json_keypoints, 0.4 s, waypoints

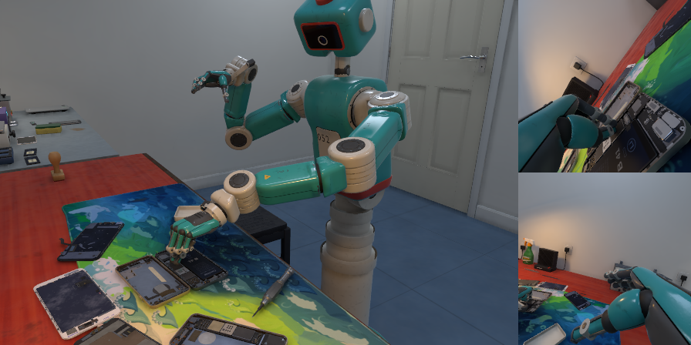R 355 -128 997, 45 66 -60, 88 -21 43, 63, tips 10 -8 81, 14 69 82, 3 70 83, -8 70 80, -19 69 68. L 571 167 769, 47 7 -88, -87 -13 -47, 0, tips 7 -28 82, 13 -31 82, 4 -29 47, -6 -27 42, -14 -26 38. Camera 745 728 1108, -49 -81 -31, -85 52 -1
{"right": {"points": [301.0, -207.1, 1069.3, 318.8, -119.2, 979.3, 391.9, -136.7, 1015.4], "thumb": [9.8, -7.6, 81.3], "index": [13.9, 69.4, 82.1], "middle": [2.6, 69.8, 82.7], "ring": [-8.3, 70.1, 80.3], "little": [-18.6, 68.6, 67.6]}, "left": {"points": [514.9, 158.4, 874.7, 562.2, 165.6, 764.2, 579.7, 168.1, 773.7], "thumb": [7.1, -27.5, 81.7], "index": [12.6, -31.2, 82.1], "middle": [4.1, -29.0, 46.8], "ring": [-6.3, -26.7, 41.7], "little": [-14.2, -26.2, 37.7]}}

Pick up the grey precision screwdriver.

{"right": {"points": [301.0, -207.2, 1069.2, 319.0, -119.4, 979.2, 392.1, -136.9, 1015.3]}, "left": {"points": [467.5, 158.4, 870.7, 514.8, 165.6, 760.2, 532.3, 168.1, 769.6], "thumb": [9.1, -32.6, 79.8], "index": [13.5, -29.6, 80.6], "middle": [4.1, -29.0, 47.1], "ring": [-6.3, -26.7, 41.9], "little": [-14.4, -26.2, 37.9]}}
